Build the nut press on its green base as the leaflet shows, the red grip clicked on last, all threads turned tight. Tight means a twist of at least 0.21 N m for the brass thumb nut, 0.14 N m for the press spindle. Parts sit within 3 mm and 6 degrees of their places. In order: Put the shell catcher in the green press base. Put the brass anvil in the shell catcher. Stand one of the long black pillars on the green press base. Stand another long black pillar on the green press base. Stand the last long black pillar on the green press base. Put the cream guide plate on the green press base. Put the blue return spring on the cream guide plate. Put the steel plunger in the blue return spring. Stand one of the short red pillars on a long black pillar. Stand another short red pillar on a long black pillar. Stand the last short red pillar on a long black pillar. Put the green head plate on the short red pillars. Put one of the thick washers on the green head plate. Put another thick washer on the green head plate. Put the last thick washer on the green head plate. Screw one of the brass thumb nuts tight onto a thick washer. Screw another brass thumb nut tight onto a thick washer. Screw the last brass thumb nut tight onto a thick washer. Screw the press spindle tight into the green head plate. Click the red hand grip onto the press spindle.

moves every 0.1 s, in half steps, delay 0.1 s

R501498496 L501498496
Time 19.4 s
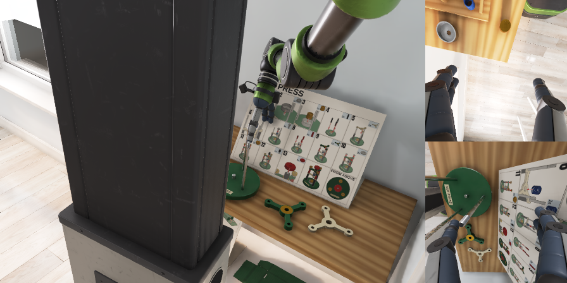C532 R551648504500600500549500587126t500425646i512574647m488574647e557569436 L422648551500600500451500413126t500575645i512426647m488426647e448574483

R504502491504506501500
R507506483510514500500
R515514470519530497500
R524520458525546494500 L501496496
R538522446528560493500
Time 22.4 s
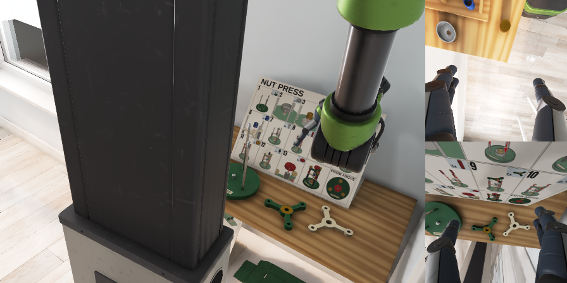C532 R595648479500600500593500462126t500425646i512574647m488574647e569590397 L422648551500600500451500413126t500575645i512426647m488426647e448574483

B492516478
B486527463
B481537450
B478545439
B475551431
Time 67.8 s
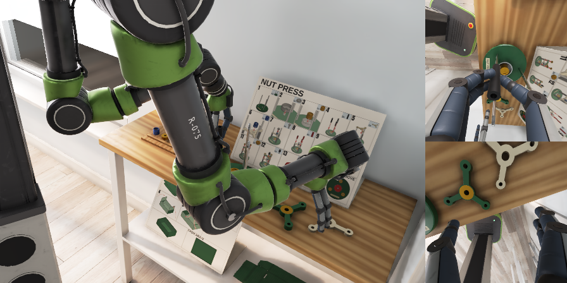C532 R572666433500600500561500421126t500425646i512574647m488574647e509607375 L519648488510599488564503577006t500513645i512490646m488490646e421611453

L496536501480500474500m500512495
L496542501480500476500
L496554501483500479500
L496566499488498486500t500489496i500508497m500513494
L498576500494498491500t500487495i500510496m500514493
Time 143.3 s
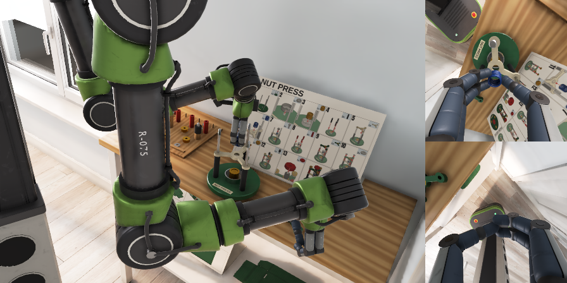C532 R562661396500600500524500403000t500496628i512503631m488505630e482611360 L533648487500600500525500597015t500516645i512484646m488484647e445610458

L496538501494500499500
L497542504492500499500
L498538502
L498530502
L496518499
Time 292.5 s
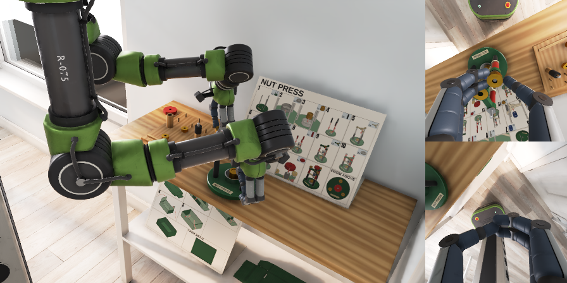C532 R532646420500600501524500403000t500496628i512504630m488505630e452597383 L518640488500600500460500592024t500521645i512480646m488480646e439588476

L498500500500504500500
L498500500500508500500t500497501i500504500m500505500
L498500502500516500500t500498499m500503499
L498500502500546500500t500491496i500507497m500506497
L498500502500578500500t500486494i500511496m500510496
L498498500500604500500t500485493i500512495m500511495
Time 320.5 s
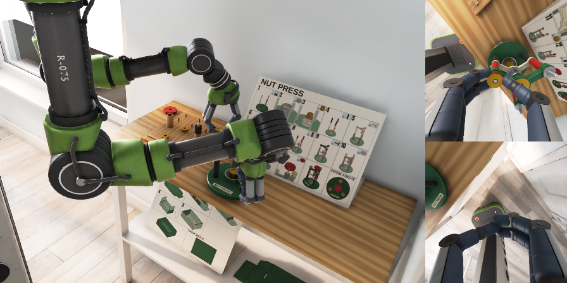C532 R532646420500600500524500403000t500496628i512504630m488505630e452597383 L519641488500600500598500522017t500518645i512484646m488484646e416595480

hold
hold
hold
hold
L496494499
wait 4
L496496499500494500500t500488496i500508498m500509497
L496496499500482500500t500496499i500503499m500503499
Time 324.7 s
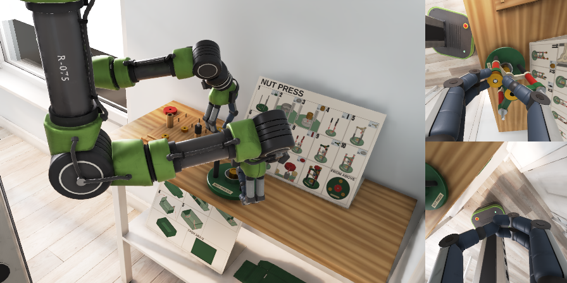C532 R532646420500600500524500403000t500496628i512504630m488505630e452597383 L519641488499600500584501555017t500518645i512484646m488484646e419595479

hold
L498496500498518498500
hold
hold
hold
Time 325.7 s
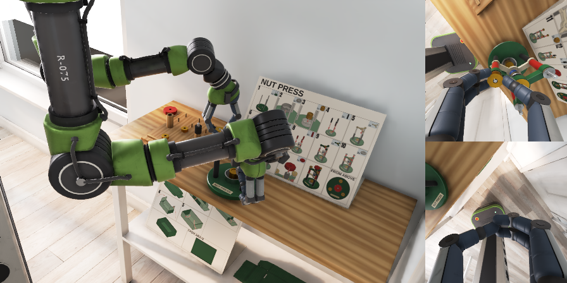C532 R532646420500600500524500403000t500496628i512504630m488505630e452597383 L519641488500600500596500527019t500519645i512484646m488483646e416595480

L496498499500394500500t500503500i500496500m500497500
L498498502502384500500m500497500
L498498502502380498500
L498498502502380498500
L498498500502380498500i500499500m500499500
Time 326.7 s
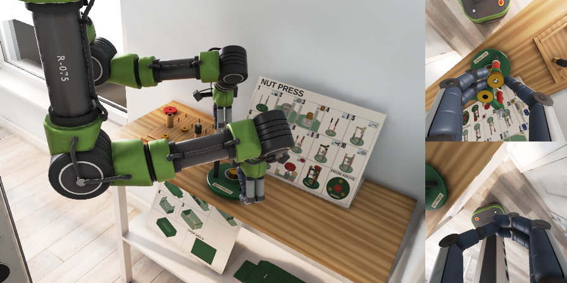C532 R532646420500600500524500403000t500496628i512504630m488505630e452597383 L519641488501600500472501596027t500522645i512479646m488478647e435589476

L496498501500484502500t500501500
hold
hold
L498500500500500500500
L498500500
hold
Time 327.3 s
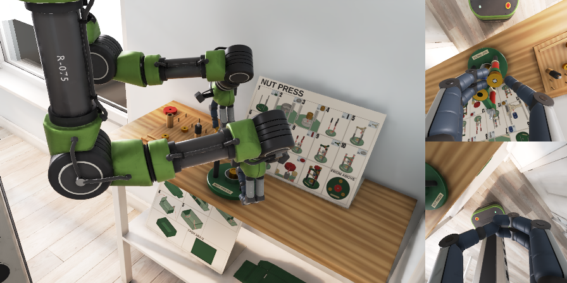C532 R532646420500600501524500403000t500496628i512504630m488505630e452597383 L518640488500600500460500592028t500523645i512479646m488478647e439588477

Lt500496500i500504500m500505500
L498498500500502500500
L498498500500506500500t500496500m500505500
L498498500500508500500t500496500i500504500m500501500
L496500501500524500500t500501500i500504500
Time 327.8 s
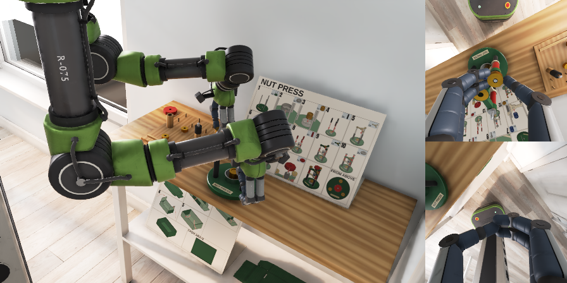C532 R532646420500600501524500403000t500496628i512504630m488505630e452597383 L519640488500600500462500593021t500520645i512482646m488482647e439588476

L498500502500556500500t500498499i500501500m500503499
L498500500500588500500t500492497i500505498m500508497
L498498500500610498500t500486494i500509496m500512496
L498498502500618498500t500484494i500511496m500512496
L498498502500620498500
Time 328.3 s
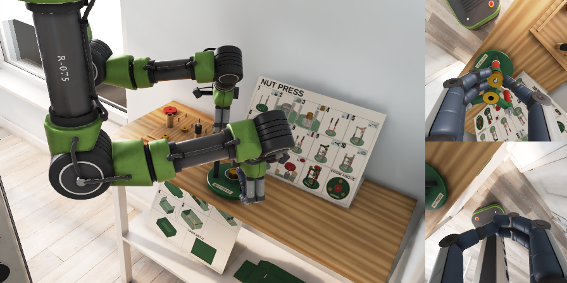C532 R532646420500600501524500403000t500496628i512504630m488505630e452597383 L519641488500600500510500599018t500518645i512484646m488484646e432591476

L498496500500620498500
L498496500500620498500
L496496499500620498500
L496496499500620498500
L498496500500606498500
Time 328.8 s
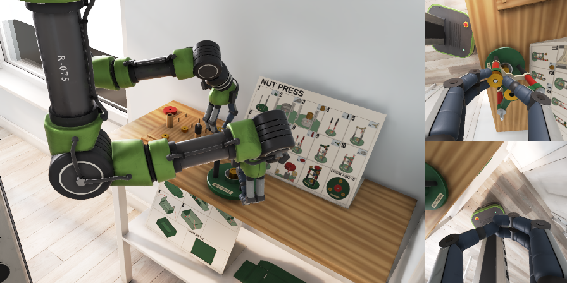C532 R532646420500600500524500403000t500496628i512504630m488505630e452597383 L519641488499600500586501550017t500518645i512484646m488484646e418595479

L498496500500570498500
hold
L498496500498512498500
hold
hold
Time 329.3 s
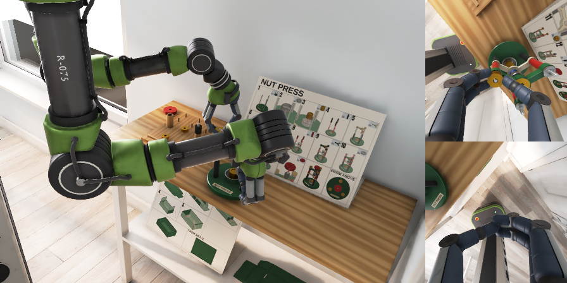C532 R532646420500600500524500403000t500496628i512504630m488505630e452597383 L519641488500600500598500522017t500518645i512484646m488484646e416595480

hold
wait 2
L498496500500494500500t500493497i500505498m500506498
L496498499500484500500t500499500i500501500m500501500
L496498501500452500500t500502500i500499500m500499500
L496498501500420500500t500503500i500497500m500497500
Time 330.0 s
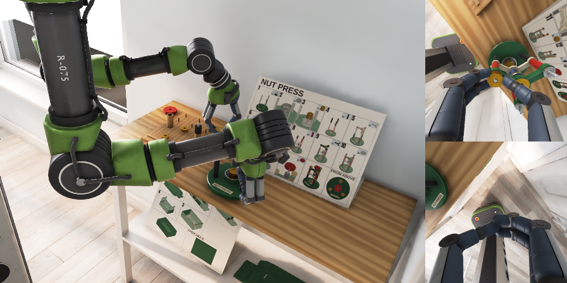C532 R532646420500600500524500403000t500496628i512504630m488505630e452597383 L519641488500600500597500525018t500519645i512484646m488483647e416595480

L496498501500394500500
L498498500502384500500
L498498500502380500500
L498498500502380498500
L498498502502380498500
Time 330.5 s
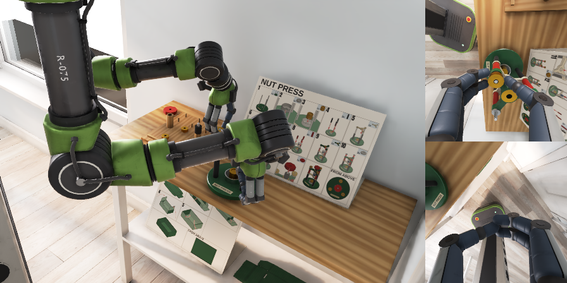C532 R532646420500600500524500403000t500496628i512504630m488505630e452597383 L518641488499600499560501580025t500522645i512481646m488480647e422594478

L498498502502380498500i500498500m500498500
L498498502500380500500
L498498500500386500500
L498496502500418500500t500501500
L498496502502454502500t500501501
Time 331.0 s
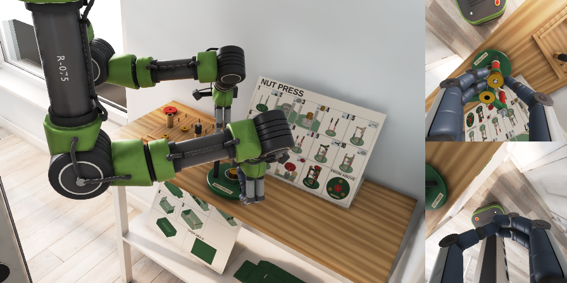C532 R532646420500600500524500403000t500496628i512504630m488505630e452597383 L518641488501600500479501598026t500522645i512479646m488479647e435589476

hold
L496498499i500499500
L496500499
hold
Lt500494500i500504500m500505500
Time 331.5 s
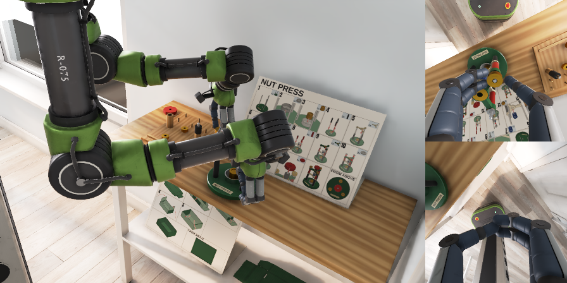C532 R532646420500600501524500403000t500496628i512504630m488505630e452597383 L518641488499600500460499592028t500523646i512478646m488478647e439588476

L498500500500504498500
L498498500500506498500t500494500i500504500m500505500
L498498500500510500500t500499500i500504501m500501500
L498498500498530500500i500504500
L498500500498564500500t500494498i500502499m500504499
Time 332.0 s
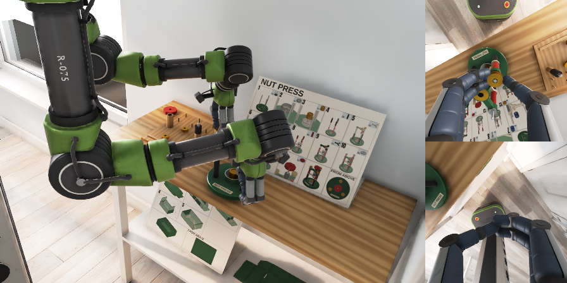C532 R532646420500600500524500403000t500496628i512504630m488505630e452597383 L518640488500600500466500594021t500519646i512482647m488481647e438588476

L498500500500594500500t500487495i500506497m500509497
L498498502500612500500t500482493i500509496m500513496
L498498500500618498500t500482492i500510496m500513495
L498498500500620498500
L498498498500620498500t500483493
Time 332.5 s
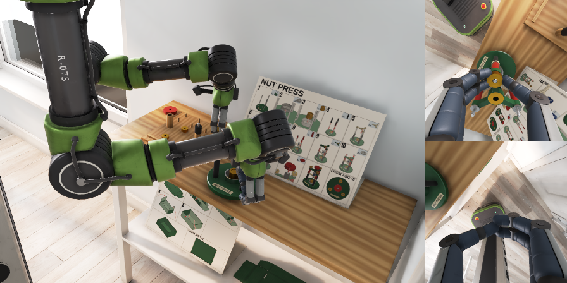C532 R532646420500600500524500403000t500496628i512504630m488505630e452597383 L519641489499600499538501592017t500517645i512484646m488483646e426593477

L498498498500620498500
L496496497500620498500
L496496497500620498500
L496496497501600496500
L496496497501564496500
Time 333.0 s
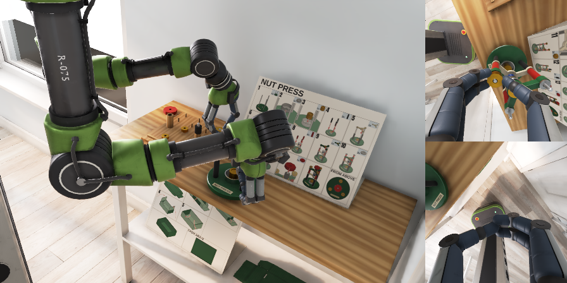C532 R532646420500600500524500403000t500496628i512504630m488505630e452597383 L519641488499600500592501540017t500517645i512484646m488483646e418595479

L496496499
hold
hold
hold
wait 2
L496496499498494500500t500491497i500505498m500507498
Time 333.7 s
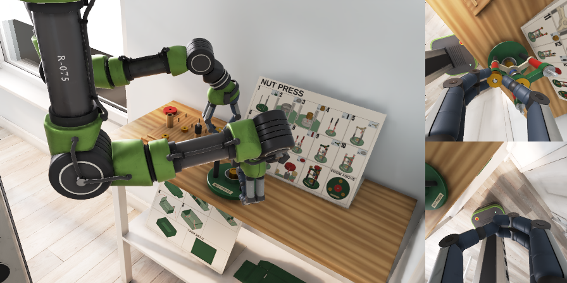C532 R532646420500600500524500403000t500496628i512504630m488505630e452597383 L519641488500600501598499521017t500517645i512484646m488483646e415595480

L496498499498482502500t500499500i500501500m500501500
L496498499498450502500t500501500i500499500m500499500
L496498499500418502500t500502500i500497500m500497500
L496498499500394500500t500503500i500496500m500496500
L498498502502384500500t500502499m500497500
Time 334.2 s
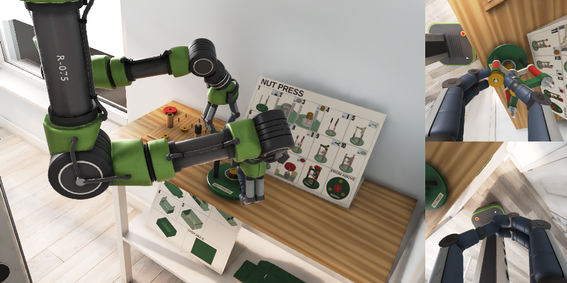C532 R532646420500600500524500403000t500496628i512504630m488505630e452597383 L519641488499600499587501549022t500521646i512482646m488481647e417595479

L498498502502380498500i500499500
L498498502502380498500
L498498502502380498500i500499500
L498498500502380500500
L498498500500380500500
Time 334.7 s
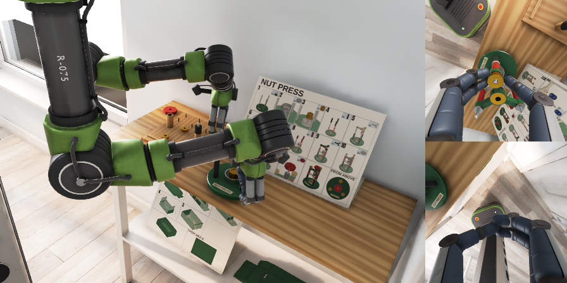C532 R532646420500600500524500403000t500496628i512504630m488505630e452597383 L518641488500600500512500599026t500522645i512479646m488479647e430591477

L498498500500386500500
L498496502502418500500
Lm500499500
L496498501500484502500
hold
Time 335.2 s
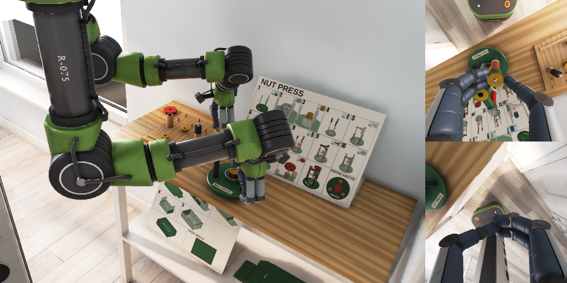C532 R532646420500600500524500403000t500496628i512504630m488505630e452597383 L518641488500600501460499592027t500522645i512479646m488478647e439588476

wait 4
L500500500
hold
hold
hold
L498500502500502498500t500498501i500502501m500504500
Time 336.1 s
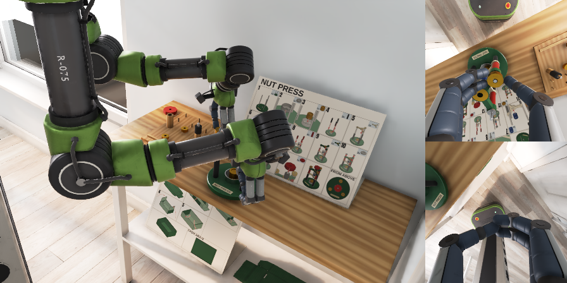C532 R532646420500600501524500403000t500496628i512504630m488505630e452597383 L519641488500600500460500592027t500522645i512479646m488478647e439587477

L498500502500504498500t500496501i500504501m500506500
L496500501500508500500t500496500i500504500
L496498499500516500500t500494500i500506500m500506500
L496498499500546500500t500498499i500502499m500501499
L498500500500578500500t500493497i500506498m500506498
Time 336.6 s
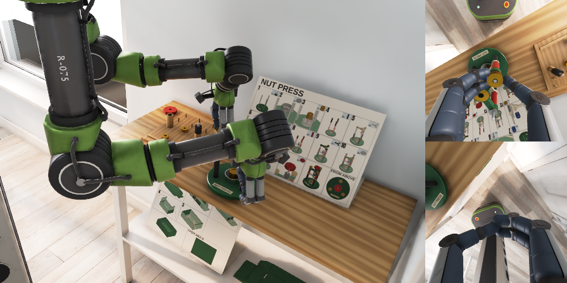C532 R532646420500600501524500403000t500496628i512504630m488505630e452597383 L519641488500600500466500594019t500519646i512482647m488483647e438588476

L498500500500604500500t500487494i500510496m500510496
L498498502500616500500t500483493i500512495m500512495
L498498500500620498500
L498496500500620498500i500511496
L498496500500620498500
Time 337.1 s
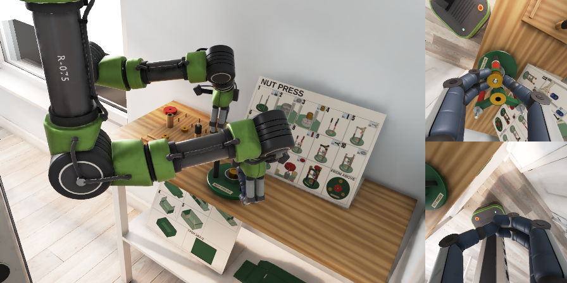C532 R532646420500600500524500403000t500496628i512504630m488505630e452597383 L519641488499600499538501592017t500518645i512483646m488484646e428592477

L498496500500620498500
L498496500500620498500
L498496500500614498500
L498496500499582496500
L498496500499546496500
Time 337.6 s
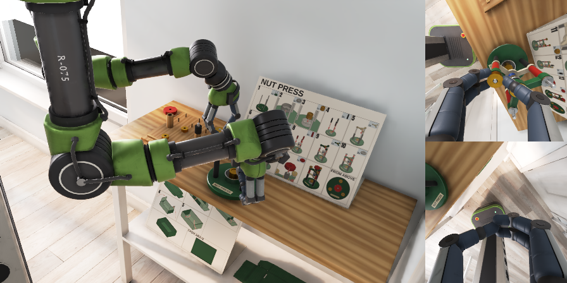C532 R532646420500600501524500403000t500496628i512504630m488505630e452597383 L519641488499600500594501534017t500518645i512483646m488484646e417595479

hold
hold
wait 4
L496494501
hold
hold
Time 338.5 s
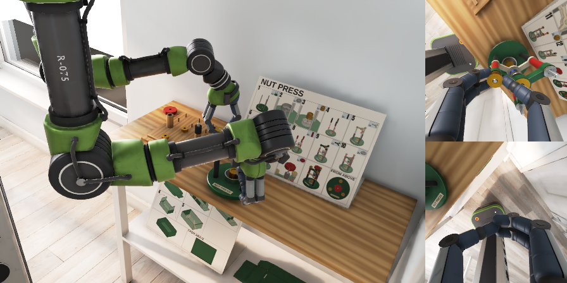C532 R532646420500600500524500403000t500496628i512504630m488505630e452597383 L519641488500600500598500522017t500517645i512483646m488484646e416595480

hold
hold
L496494501500494500500t500489496i500508497m500508497
L496494501500484500500t500497499i500502499m500502499
L496494501500452500500t500501500i500499500m500499500
L496496501500418500500t500502500i500498500m500498500
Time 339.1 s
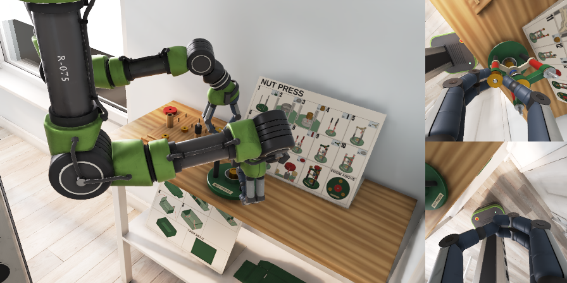C532 R532646420500600500524500403000t500496628i512504630m488505630e452597383 L519641488500600500596500527018t500519645i512483646m488483646e416595480

L496496501500394500500t500503500i500497500m500497500
L496498501502384500500i500497500
L498500500502380500500
L498498500502380500500t500500499
L500498500500380500500i500499500m500499500
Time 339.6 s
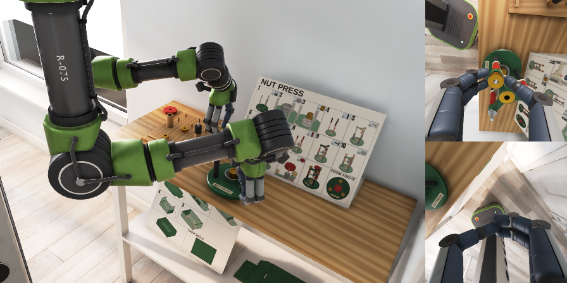C532 R532646420500600500524500403000t500496628i512504630m488505630e452597383 L518641488500600500545500589025t500522645i512479646m488480646e424593477

L498498500500380500500t500501500m500499500
L498498500500380500500
L496498501502386500500i500499500m500499500
L496496501502418500500
hold
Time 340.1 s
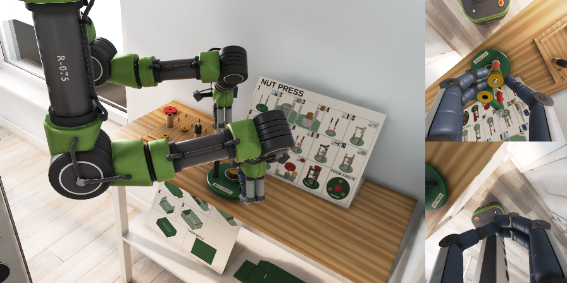C532 R532646420500600500524500403000t500496628i512504630m488505630e452597383 L518641488501600500472500596027t500523645i512479646m488479646e435589476

hold
hold
hold
L498500502500500500500
Lt500496500i500505500m500505500
L498500502500502500500
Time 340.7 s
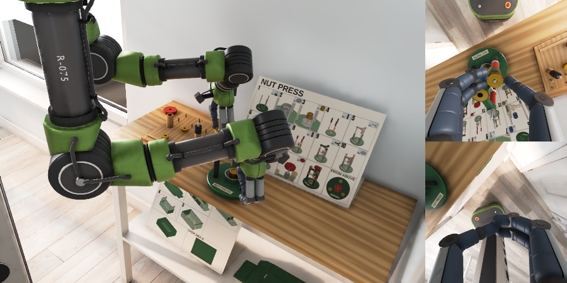C532 R532646420500600501524500403000t500496628i512504630m488505630e452597383 L518641488500600500460500592027t500523645i512478646m488479646e439588476

L498498500500504500500t500496500
L498498500500508500500t500496500i500500501m500499500
L498498500500524500500t500499500i500502500m500502500
L498500500500556500500t500493498i500506498m500507498
L498500500500588500500t500488495i500512496m500512496
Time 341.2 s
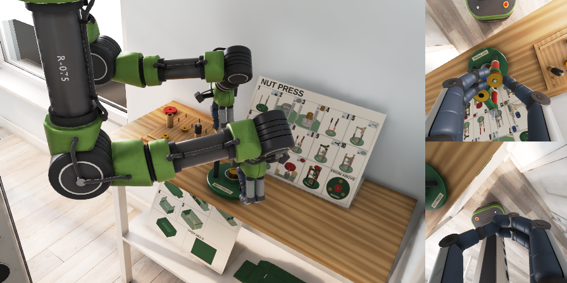C532 R532646420500600501524500403000t500496628i512504630m488505630e452597383 L518641488500600500468500595021t500519646i512481647m488481647e438588476

L498498500500610500500t500487494i500511496
L498498502500618500500t500489495i500508497m500509497
L498498500500620498500t500487495i500508497m500510497
L498496500500620498500t500486494i500510496m500511496
L498496500500620498500
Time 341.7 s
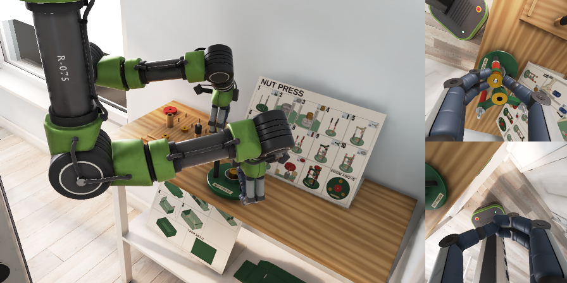C532 R532646420500600501524500403000t500496628i512504630m488505630e452597383 L519641488499600500550501586017t500518644i512484646m488484646e424593477

L498496500500620498500
L498496500500620498500
L498496500499606496500
L498496500499570496500
hold
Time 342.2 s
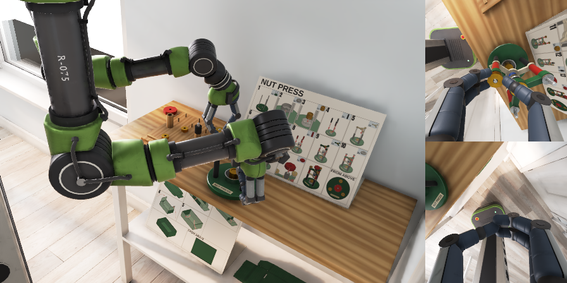C532 R532646420500600501524500403000t500496628i512504630m488505630e452597383 L519641488500600500596500527017t500518644i512484646m488484646e416595479

hold
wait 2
L498496500500500500500
hold
L498496500500498500500t500492497i500505498m500506498
L496496499500492500500t500499500i500501500m500501500
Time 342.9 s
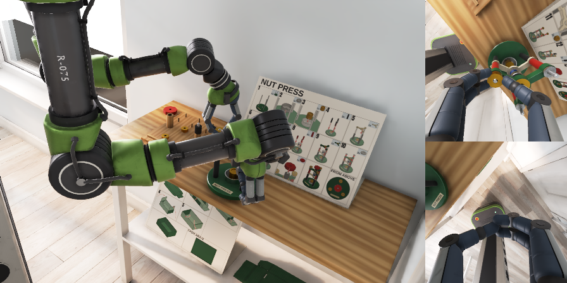C532 R532646420500600500524500403000t500496628i512504630m488505630e452597383 L519641488500600500598500522017t500518644i512484646m488484646e416595480

L496496499500472500500t500501500i500499500m500499500
L496498499500440500500t500503500i500498500m500498500
L496498501500408500500i500498500m500498500
L496500501500390500500
L498498502502382500500i500499500
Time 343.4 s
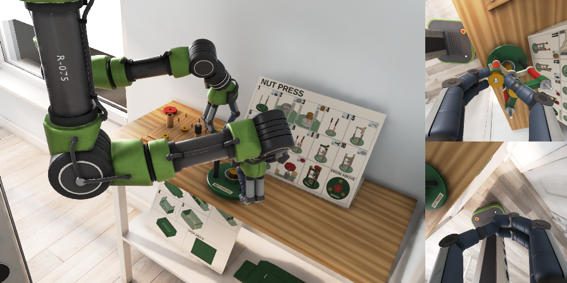C532 R532646420500600500524500403000t500496628i512504630m488505630e452597383 L518641488500600499579501561024t500522645i512482646m488481647e419595478

L500498500502380500500
L500498500502380500500t500499500
L498498502502380498500t500498500
L496498499502380498500t500499500i500498500m500498500
L496498499502380500500
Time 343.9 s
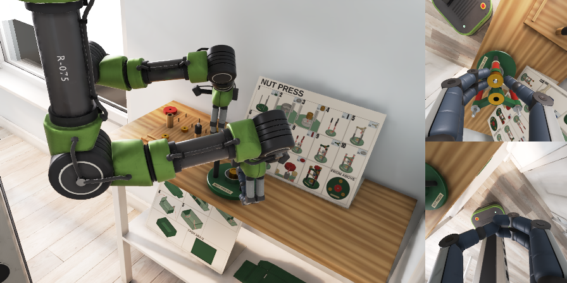C532 R532646420500600500524500403000t500496628i512504630m488505630e452597383 L519641488500600500514500599023t500521645i512481646m488480647e428592477

L496498501500398500500
L498496502500432500500
hold
Lt500501501i500499500
Lt500502501
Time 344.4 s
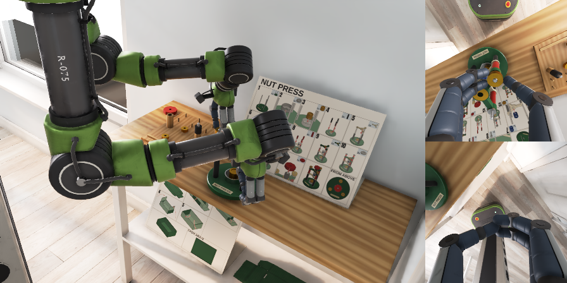C532 R532646420500600500524500403000t500496628i512504630m488505630e452597383 L519641488501600500460500592025t500521645i512479646m488479647e438588477

L496500501
hold
hold
L498502500
L498502500
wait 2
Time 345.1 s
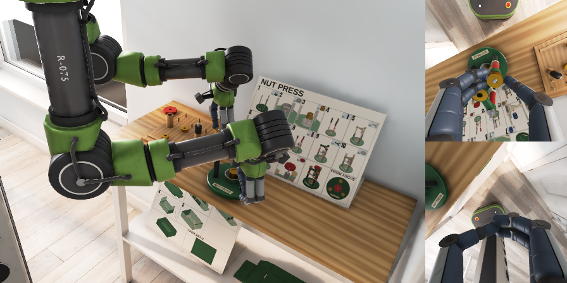C532 R532646420500600500524500403000t500496628i512504630m488505630e452597383 L518641488500600500460500592027t500523646i512478646m488479647e439588477

hold
L498500502500502500500t500495500i500505500m500505500
L498500502500504500500
L498500502500508500500t500495500m500505500
L496498501500516500500t500499500i500501500m500501500
L498498500500546500500t500494497i500505498m500505498
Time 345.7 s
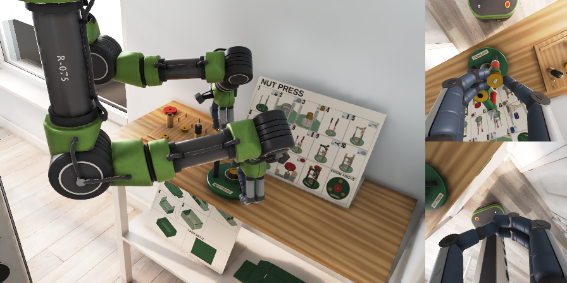C532 R532646419500600501524500403000t500496628i512504630m488505630e452597383 L518641488500600500463500593021t500519646i512481647m488482647e439588477

L498500500500578500500t500488495i500510496m500509496
L498498500500604500500t500484493i500513495m500513495
L498498500500616500500
L498498500500620498500m500511496
L498496500500620498500
